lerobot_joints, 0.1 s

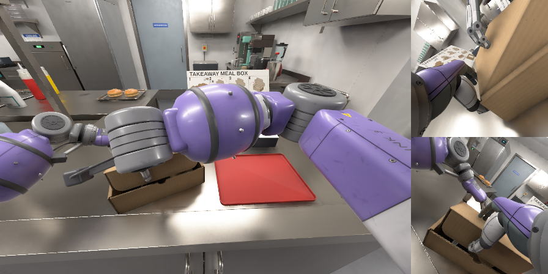R joints 125 19 -88 121 45 -89 88, 485 74 1006, 22 6 -97, 94 24 23, 72, tips 15 3 124, 21 90 125, 4 91 125, -12 86 122. L joints 92 39 -49 73 109 -69 -65, 610 122 942, 17 -32 -93, -10 93 -34, 60, tips 15 -9 124, 21 -85 126, 4 -84 125, -13 -85 121. Torso joints 376. Base. Head -14 34. Camera 188 -22 1273, 80 -20 -56, -25 -97 0
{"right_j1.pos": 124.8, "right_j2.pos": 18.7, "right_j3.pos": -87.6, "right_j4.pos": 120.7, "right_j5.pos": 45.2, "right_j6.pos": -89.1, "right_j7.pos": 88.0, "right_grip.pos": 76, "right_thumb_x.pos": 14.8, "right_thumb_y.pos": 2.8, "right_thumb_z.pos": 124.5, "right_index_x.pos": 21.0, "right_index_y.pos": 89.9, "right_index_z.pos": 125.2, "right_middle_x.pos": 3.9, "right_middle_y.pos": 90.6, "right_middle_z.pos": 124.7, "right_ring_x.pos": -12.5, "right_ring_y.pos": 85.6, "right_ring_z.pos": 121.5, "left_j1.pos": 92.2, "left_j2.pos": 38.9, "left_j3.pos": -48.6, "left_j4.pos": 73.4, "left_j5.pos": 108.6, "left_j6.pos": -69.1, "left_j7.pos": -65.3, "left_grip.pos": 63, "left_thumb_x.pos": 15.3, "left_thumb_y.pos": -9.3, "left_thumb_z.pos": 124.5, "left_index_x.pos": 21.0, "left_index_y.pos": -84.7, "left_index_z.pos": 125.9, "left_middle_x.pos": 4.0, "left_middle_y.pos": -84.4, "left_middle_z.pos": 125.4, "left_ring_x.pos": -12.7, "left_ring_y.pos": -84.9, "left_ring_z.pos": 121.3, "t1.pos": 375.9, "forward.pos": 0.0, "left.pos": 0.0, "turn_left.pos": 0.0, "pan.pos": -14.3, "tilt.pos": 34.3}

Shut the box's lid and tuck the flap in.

{"right_j1.pos": 124.7, "right_j2.pos": 18.6, "right_j3.pos": -87.6, "right_j4.pos": 120.5, "right_j5.pos": 45.7, "right_j6.pos": -88.9, "right_j7.pos": 87.8, "right_grip.pos": 60, "right_thumb_x.pos": 15.0, "right_thumb_y.pos": 9.2, "right_thumb_z.pos": 125.0, "right_index_x.pos": 21.0, "right_index_y.pos": 86.5, "right_index_z.pos": 125.4, "right_middle_x.pos": 3.9, "right_middle_y.pos": 87.6, "right_middle_z.pos": 124.9, "right_ring_x.pos": -12.5, "right_ring_y.pos": 84.8, "right_ring_z.pos": 121.5, "left_j1.pos": 92.2, "left_j2.pos": 38.9, "left_j3.pos": -48.6, "left_j4.pos": 73.4, "left_j5.pos": 108.6, "left_j6.pos": -69.2, "left_j7.pos": -65.4, "left_grip.pos": 63, "left_thumb_x.pos": 15.1, "left_thumb_y.pos": -8.9, "left_thumb_z.pos": 124.4, "left_index_x.pos": 21.0, "left_index_y.pos": -84.7, "left_index_z.pos": 124.9, "left_middle_x.pos": 4.1, "left_middle_y.pos": -84.3, "left_middle_z.pos": 125.4, "left_ring_x.pos": -12.6, "left_ring_y.pos": -84.8, "left_ring_z.pos": 121.1, "t1.pos": 375.8, "forward.pos": 0.0, "left.pos": 0.0, "turn_left.pos": 0.0, "pan.pos": -14.2, "tilt.pos": 34.3}
